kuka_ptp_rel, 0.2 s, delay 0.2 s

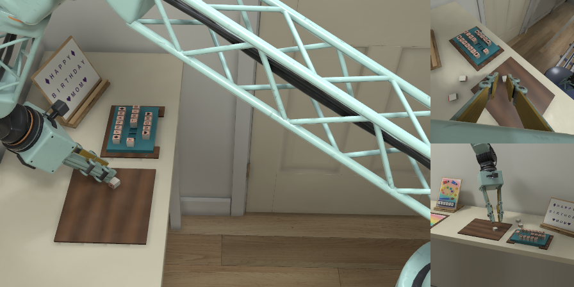R joints 24 63 87 -38 55 -33, 673 -477 64, -46 -35 -82, -62 78 1, 25. Torso joints 244. Base. Camera 406 424 1035, 1 -71 -70, -100 -2 1

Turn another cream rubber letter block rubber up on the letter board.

PTP_REL {A1 -2.33, A2 1.35, A3 1.64, A4 -6.78, A5 2.76, A6 3.17}
